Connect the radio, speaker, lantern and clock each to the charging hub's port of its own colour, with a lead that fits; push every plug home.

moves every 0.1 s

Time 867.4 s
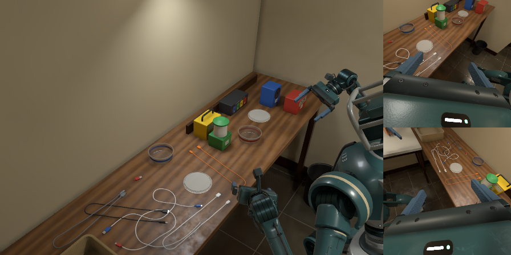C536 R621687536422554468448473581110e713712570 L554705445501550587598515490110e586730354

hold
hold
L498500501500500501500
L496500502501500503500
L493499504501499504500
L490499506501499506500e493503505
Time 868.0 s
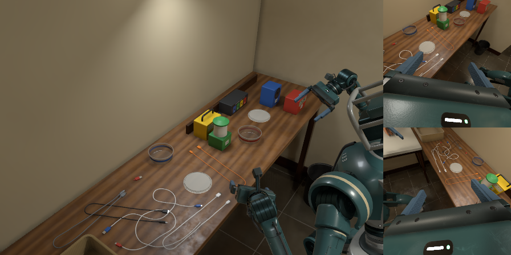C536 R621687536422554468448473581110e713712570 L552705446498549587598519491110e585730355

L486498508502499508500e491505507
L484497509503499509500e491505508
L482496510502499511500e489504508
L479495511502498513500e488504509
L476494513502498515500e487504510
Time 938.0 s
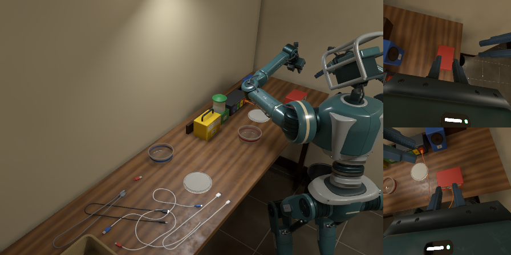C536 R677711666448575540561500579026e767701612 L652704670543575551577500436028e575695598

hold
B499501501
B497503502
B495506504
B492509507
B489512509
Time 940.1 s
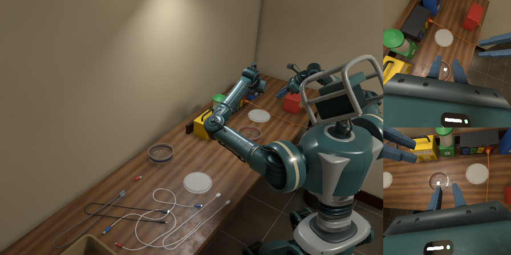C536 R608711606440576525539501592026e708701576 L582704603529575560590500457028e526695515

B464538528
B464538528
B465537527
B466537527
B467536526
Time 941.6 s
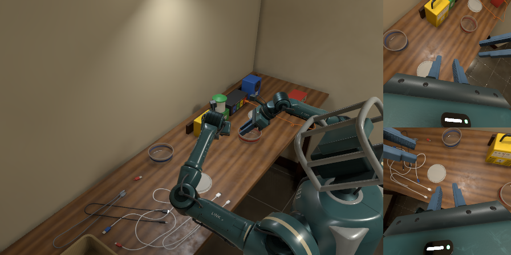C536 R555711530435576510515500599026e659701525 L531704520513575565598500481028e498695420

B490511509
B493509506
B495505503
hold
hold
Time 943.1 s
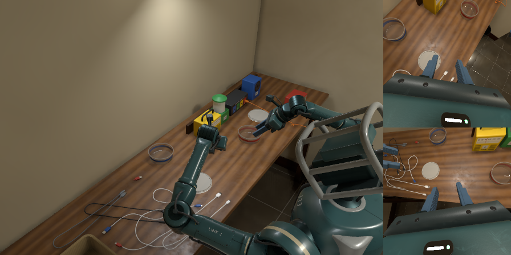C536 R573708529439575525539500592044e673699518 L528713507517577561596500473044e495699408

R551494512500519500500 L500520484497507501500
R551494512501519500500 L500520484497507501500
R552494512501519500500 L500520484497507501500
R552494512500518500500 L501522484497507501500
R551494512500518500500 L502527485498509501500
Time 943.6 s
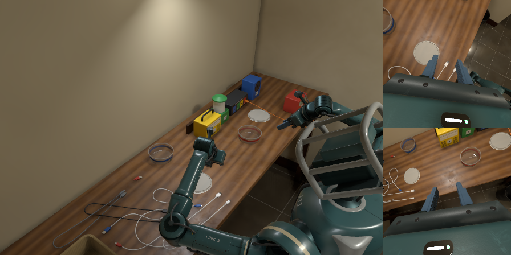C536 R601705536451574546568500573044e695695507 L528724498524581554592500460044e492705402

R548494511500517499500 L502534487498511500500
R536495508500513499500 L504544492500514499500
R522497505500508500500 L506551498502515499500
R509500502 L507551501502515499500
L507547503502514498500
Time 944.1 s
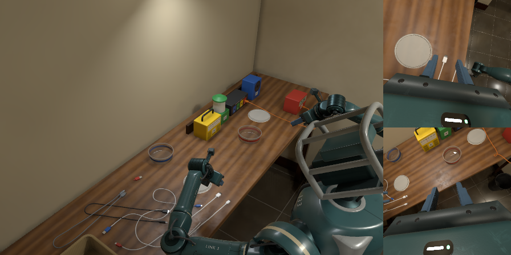C536 R615703539459574554580500560044e705693498 L531749496538579547578500437044e493718397

L505536503502511498500
L503524501502507499500
L502511501501503500500
hold
hold
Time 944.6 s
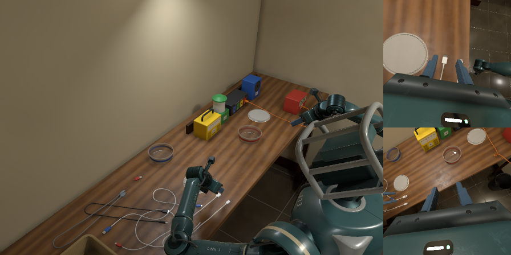C536 R615703539459574553580500560044e705693498 L532758497544578545572500430044e495724398

hold
hold
hold
R500499501 L500499500
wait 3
L501508502
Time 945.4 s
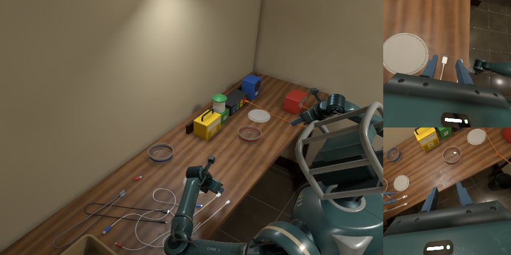C536 R615703539459574553580500560044e705693498 L532758497544578545572500430044e495724398

L503518504500501500500
L504526505
L503528505
L502525503
L500517501
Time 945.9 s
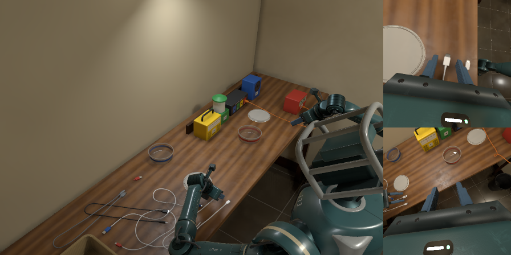C536 R615703539459574553580500560044e705693498 L534771499544578544571500430044e498729400

L500508499
hold
hold
L500500500499500500460
L501499501499500500460
L501499501500501500460
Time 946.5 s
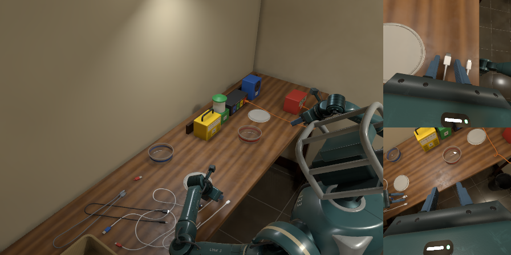C536 R615703539459574553580500560044e705693498 L534771499544578544571500430031e499730400

hold
L500499500500500500500
hold
hold
hold
hold
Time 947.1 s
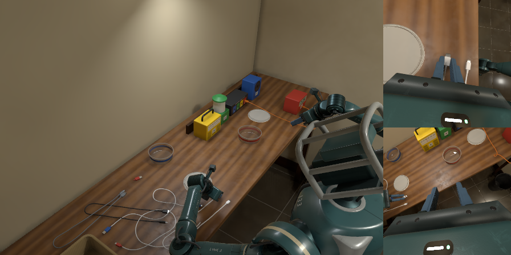C536 R615703539459574553580500560044e705693498 L534771499544578544571500429015e499730400

L498490498
L495478496
R498500498500501500500 L490466494500499500500
R495502496499503499500 L484458492500497500500
R485505490498507498500 L474458490500494500500
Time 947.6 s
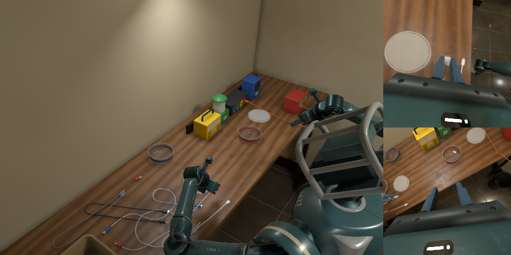C536 R613703538462575554582500558044e703694500 L528755496543578546573500432015e495724397

R475509483496510497500 L464463490501490499500
R468512479495513497500e451503535 L456468490501487499500e492492488
R466513477495514497500 L453471489501486499500e489485478
R465513476494515497500e440496528 L453473488501485499500e491486486
R464513474494515498500e440488522 L452471489502485499500e491484479
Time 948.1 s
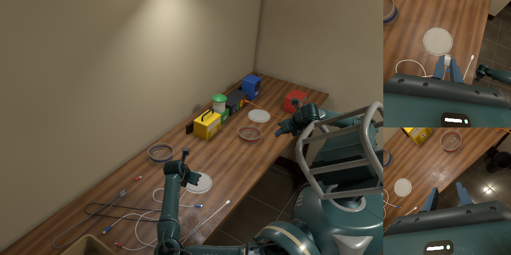C536 R595710525479582554593500536044e677694517 L504738490531576557588500452015e489716387

R464513474494515498500e445478514 L452473489502485499500
R464513474494515498500e446474508 L452472489502485500500
R462513472493516499500e446473503 L458475489501486500500
R460514471492517500500e445472497 L463479491501488500500
R459514470492517500500e445470491 L472484494501492500500
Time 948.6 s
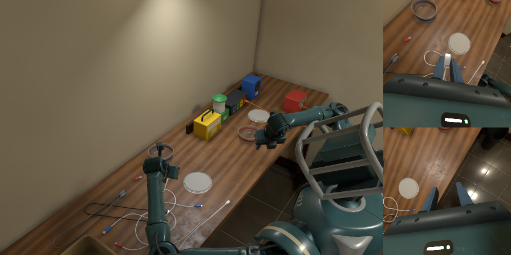C536 R577717512496588548600500509044e646681520 L483726485517574564597500474015e486709379

R458514469493517500500e447471486 L482490496500495500500
R458514470493516501500e449473481 L492495498500497500500
R458513469492516501500e452475477
R458513469492517502500e454484476
R458514470493517503500e454499477 L500501500
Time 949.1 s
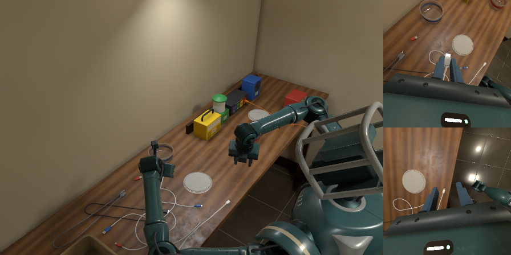C536 R555724495509593535597499477044e618667509 L478723484514574566598500479015e486707378

R461518472495517502500
R465523475497517501500
R474529483502517499500
R486534491506516497500
R497537499509514495500
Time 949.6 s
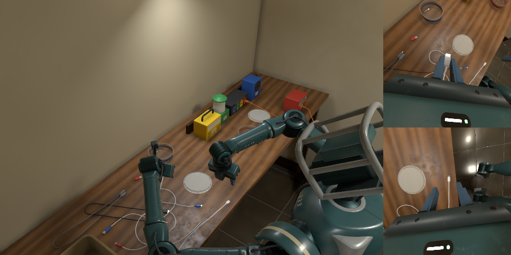C536 R539738484520593531585499447044e597675497 L478723484514574565598500479015e486707378

R504538504511512493500
R506536505510510492500
R506533504509509492500
R505525503507507494500
R503516502505505496500
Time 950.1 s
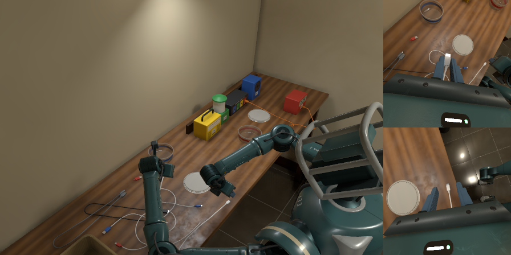C536 R542757486540582541573499431044e587686490 L478723484514574565598500479015e486707378

R502508501
hold
R500500500500500500500
hold
hold
R500509501
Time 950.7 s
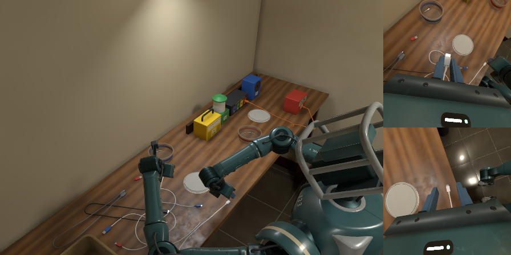C536 R542758487541581542571500430044e586688489 L478723484514574565598500479015e486707378

R501519502
R501526503500499500500
R500529503
R500524501
R500517501
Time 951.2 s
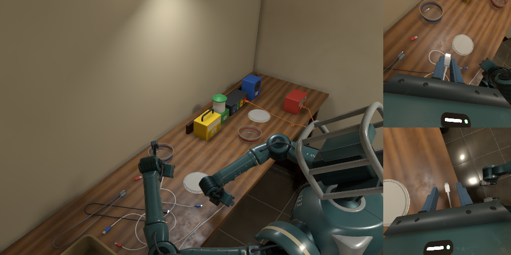C536 R542771488541581542572500431044e585696488 L478723484514574565598500479015e486707378

R500508500
hold
R500500500
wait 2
R500502500
R500503500
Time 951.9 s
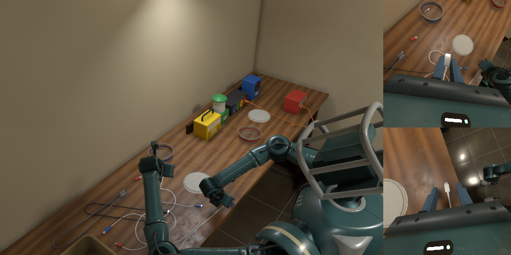C536 R542773488541581542572500431044e585697487 L478723484514574565598500479015e486707378

R500503500
hold
hold
R500501500500500500460
R500500499499500500460
R500500499499500500460
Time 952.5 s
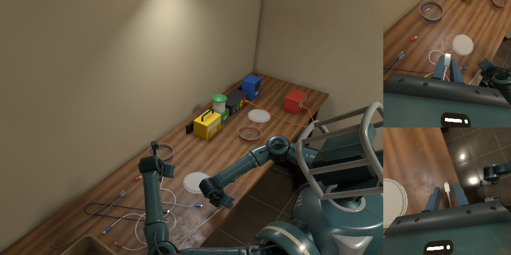C536 R542773488541581542572500431034e585697487 L478723484514574565598500479015e486707378

R501500500500500500466
hold
hold
hold
R498489498
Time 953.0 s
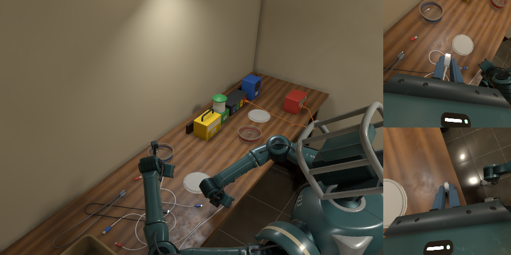C536 R542773488541581542572500431011e585697488 L478723484514574565598500479015e486707378

R496478496
R493465493499499500500 L500498499500499500500
R490456491498498501500 L500494497500497500500
R487450489495495504500 L500485493501492500500
R486451487492492507500 L499476489502487500500
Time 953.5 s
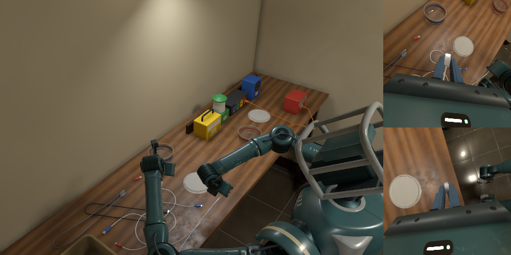C536 R537751483535585540576499435011e585686487 L478719482508574567599500487015e485706376

R485453486490490508500 L499468486502484500500
R485456486489489508500 L499466485502483500500
R487456489489488508500 L499466484501483500500
R492456494491486507500 L500466485501483500500
R502459506495484504500 L500470486502484500500
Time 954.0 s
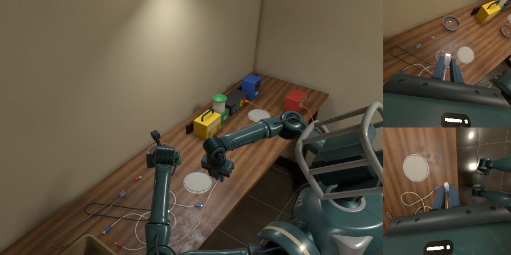C536 R531726478515595529589500455011e592672491 L478700474486571569598500520015e484699370

R511461518499482501500 L499475488502486500500
R518468527503483499500e528471512 L499481491501490500500
R523473533506484498500e531472512 L499485493500493500500
R525475535508484498500e534480515 L500487494500494500500
R525475536508483498500e535486517 L500487494501493501500
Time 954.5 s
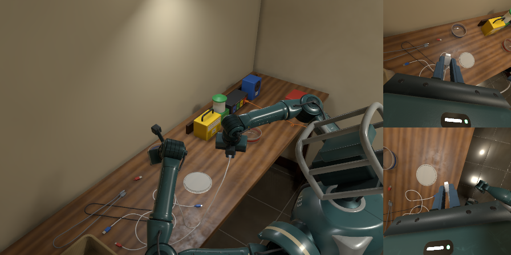C536 R542710494506591541599500486011e608660499 L477691469474570567593500536015e484694369

R525475535508483499500e537487516 L500488494501493501500
R525475535508484500500 L499488494500494500500
R525476535509484500500 L500488494500494500500
R525476536509484500500 L500488494501493500500
R525475535508484501500 L500488494501493501500
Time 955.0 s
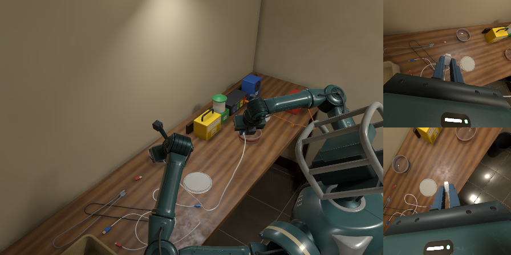C536 R554698512493584553599500514011e630655507 L477685466466569564588500547015e484691369

R523475534508484502500 L500488494500494501500
R524475534508483502500 L500487494500494500500
R524475534508483503500 L499487493500494500500
R523474534508484504500 L499488493501493501500
R523475534508484504500 L500488494501493501500
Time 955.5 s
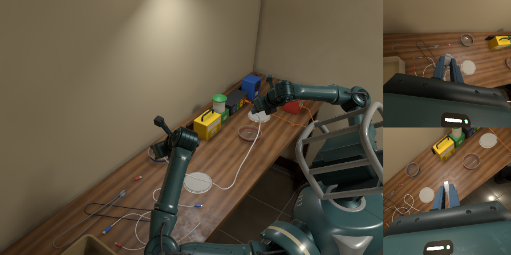C536 R568683532468574559588500547011e656659512 L477678462457567560581500558015e485687370

R523477532507484504500 L500488494500494500500
R521478529506486504500 L500489495500495500500
R516483522505489503500 L500492496500496500500
R510489514503493502500 L499495497500497500500
R505495507502497501500
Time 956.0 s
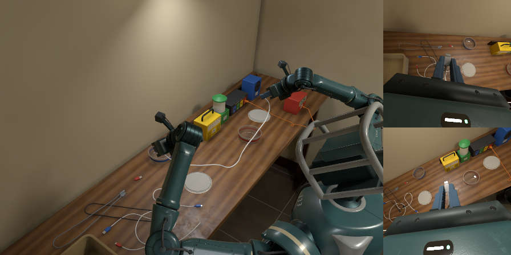C536 R576674544453567557577500564011e672666512 L477673460452567557577500564015e485684372

hold
hold
hold
hold
hold
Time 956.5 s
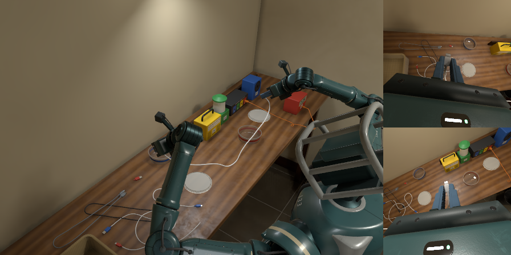C536 R577673544452567557577500564011e673667512 L477673460452567557577500564015e485684372

hold
hold
hold
hold
hold
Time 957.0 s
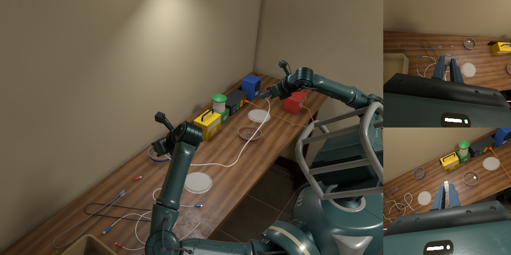C536 R577673544452567557577500564011e673667512 L477673460452567557577500564015e485684372

hold
hold
R500500500500499500500 B502498499
B504495498
B506492498
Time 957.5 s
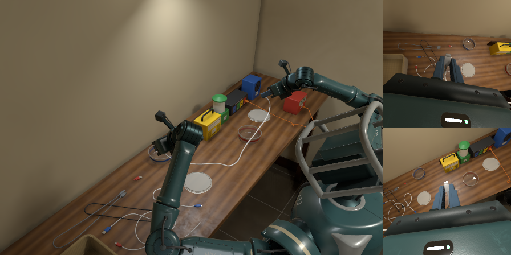C536 R577673546452567557577500564011e673667513 L477673462452567557577500564015e485684374

B508490497
B510488496
B512485495
R500500501 B514483494
B516480493
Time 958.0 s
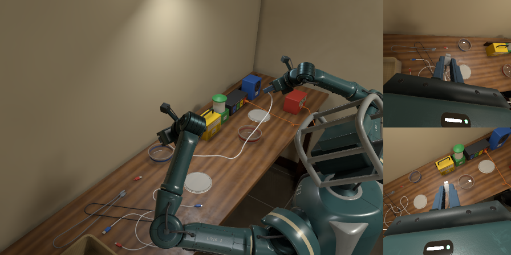C536 R582673557453567558578500563011e677667521 L480673474453567558578500563015e487684385

B518478493
B520476493
B521475492
B523472490
B524470490
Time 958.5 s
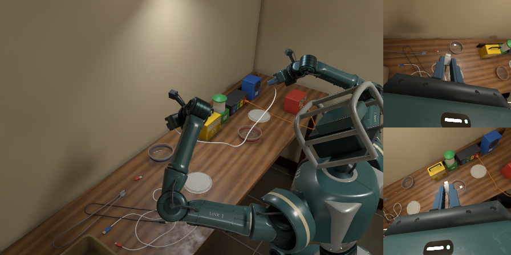C536 R591673575455567559580500560011e684667536 L486673496455567559580500560015e490684406

B525469490
B526468489
L500500499 B528465488
B530464488
B530463488
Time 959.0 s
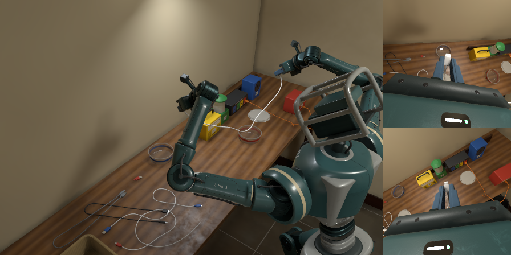C536 R602673597457567561582500557011e694667556 L494673522458567561582500557015e495684434

B530462487
B531461487
B532461487
B532461487
B533460487
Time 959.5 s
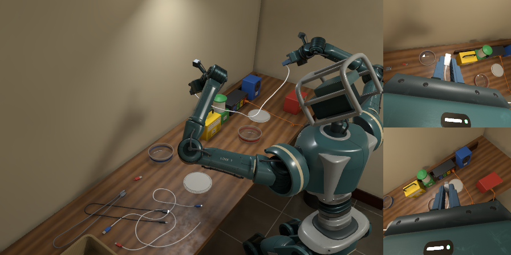C536 R618673627461567563585500553011e707667579 L507673558461567563585500552015e502684467

B533460487
B533459487
B532459486
B532460487
B532461487
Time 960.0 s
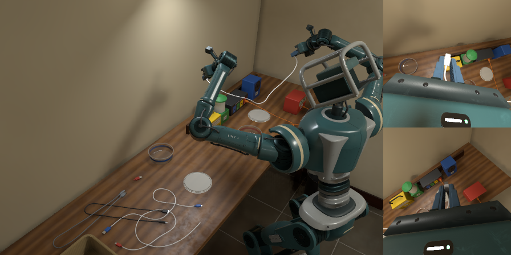C536 R636673654464567565587500548011e722667602 L521673591464567565588500548015e511684500

B531462487
B530463487
B530463488
B529464488
B528465488
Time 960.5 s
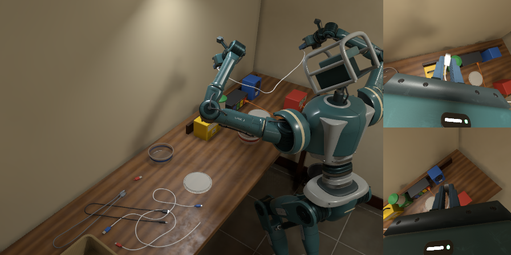C536 R653674678467567567590500544011e737667622 L536673621467567567590500544015e522684531

B526467489
B526469490
B524471491
B523472491
B521474491
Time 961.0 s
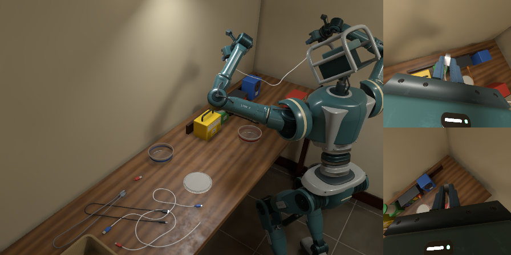C536 R668673697470567568591500541011e750667638 L548673644470567568591500540015e531684555

B519476492
B517479493
B516481494
B514483494
B512485495
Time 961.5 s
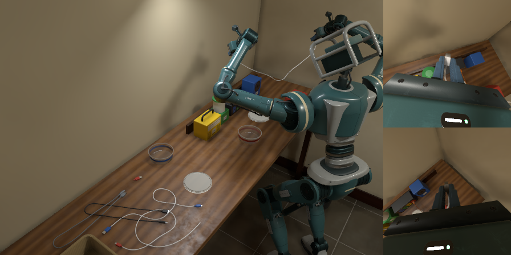C536 R678673710471567569592500539011e759667649 L557673659472567568592500538015e538684572

B510488496
B508491497
B506493498
B503496498
B501498499
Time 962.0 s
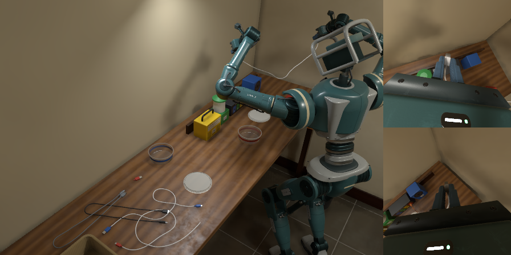C536 R682674714472567569593500538011e763667654 L561673665472567569593500537015e541684579

hold
hold
hold
hold
R493494500500499500500 L503509499499498500500
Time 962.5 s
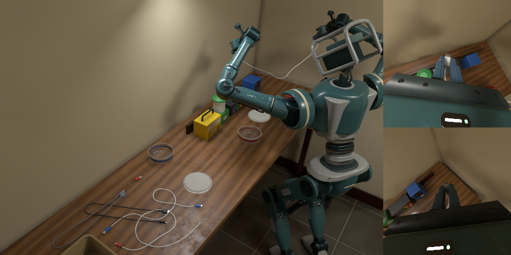C536 R682673714472567569593500538011e763667654 L560673665472567569593500537015e541684579

R484487501500497500500 L506520498498495499500
R473480501501495500500 L509532497498491499500
R466474501501494501500 L512542496497489499500
R462470501501494501500 L514547495496487498500
R460468502502493501500 L515549495496487498500
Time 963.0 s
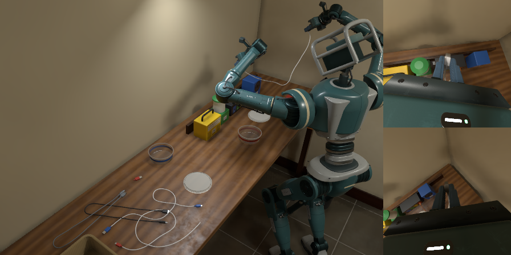C536 R665660714465566566588500547011e750659657 L567694663461571559584500555015e541689581

R460468502502493501500 L516550495496487498500
R460468501501493501500 L516550495497486497500
R461468502501493501500 L516549494497486497500
R461470502502493501500 L515549494497487498500
R467475501502495501500 L512549496497489498500e503495508
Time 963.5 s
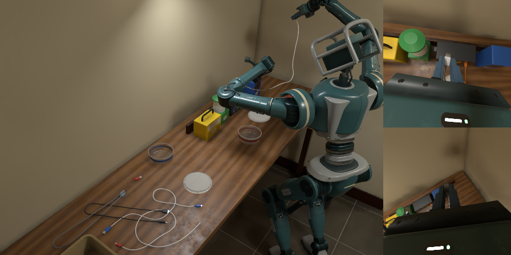C536 R643643715456564562582500558011e728650659 L575722660452576544568500574015e545699589

R473479501501496501500 L509549497498491498500e502494505
R480485500501496501500e478491494 L505546498499493498500
R486492501e488493497 L503547500499496498500
R493496501e495497499 L500544501
R498501500 L498544501500499500500
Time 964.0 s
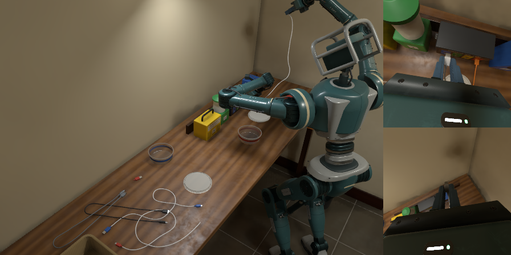C536 R635638716453563561579500561011e717647656 L577747660450578538561500580015e546703591

R499503500500499500500 L497541502
R500503500 L497539502
L497530502
R500502500 L498520501
L499510500
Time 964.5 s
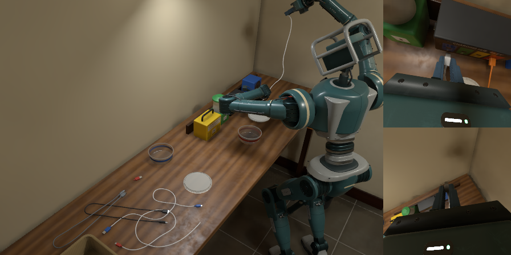C536 R635639715452563561579500562011e718647657 L575763661450578538560500580015e547712590

hold
hold
L500500500
hold
L498500502
L495501503
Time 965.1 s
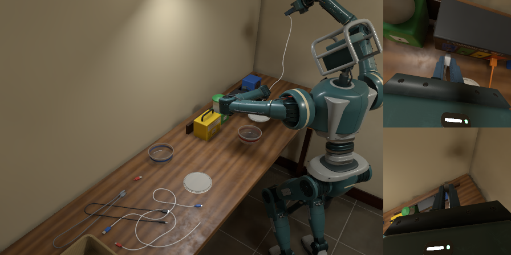C536 R635639716452563561579500562011e718647657 L575764661450578538560500580015e547712590

L493501504
L492501504
L494500504
L495500504
L495500504
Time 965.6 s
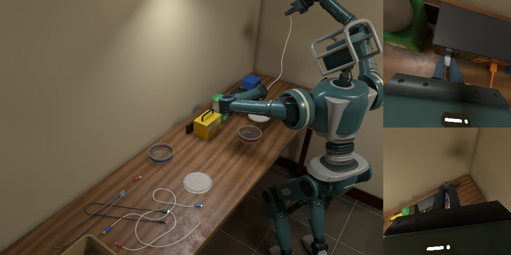C536 R635639715452563561579500562011e718647657 L572764663450578538560500580015e547712589

L495500503
L495500503
hold
hold
L494501504
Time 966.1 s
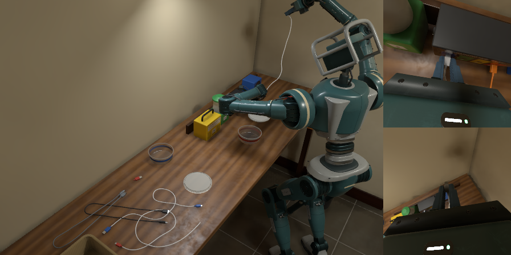C536 R635639715452563561579500562011e718647657 L571764664451579537560500580015e546712589

L491501506
L489501508
L489501508
hold
L490501507
hold
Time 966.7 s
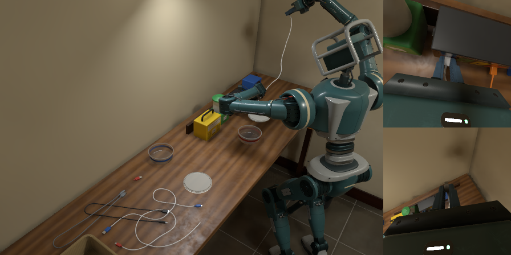C536 R635639715452563561579500562011e718647657 L570764664452579537561500580015e546711589

hold
L493500505
L496500503
L499500501502500502500
L501500499
L502500499
